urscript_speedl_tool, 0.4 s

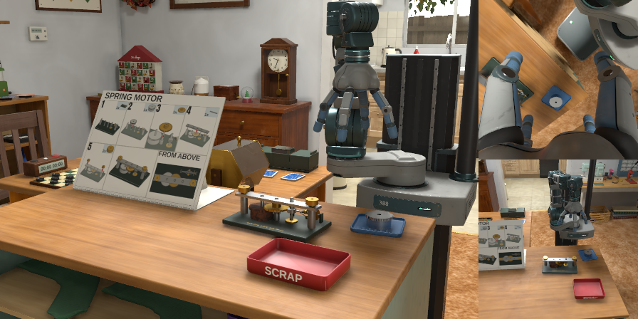R 277 225 1290, 0 100 0, 87 0 -49, 160, tips 0 -93 158, 93 0 158, 0 93 158, -93 0 158. Base. Camera 423, 0 23 97, 100 1 0

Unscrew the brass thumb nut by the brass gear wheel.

speedl(in_tool([0.001, 0.003, 0.000, 0.00, 0.00, 0.00]), a=5)
rq_move(0)
set_thumb([0.000, 0.000, 0.000])
set_index([0.000, 0.000, 0.000])
set_middle([0.000, 0.000, 0.000])
set_ring([0.000, 0.000, 0.000])
set_base([0.049, -0.001, -0.074])
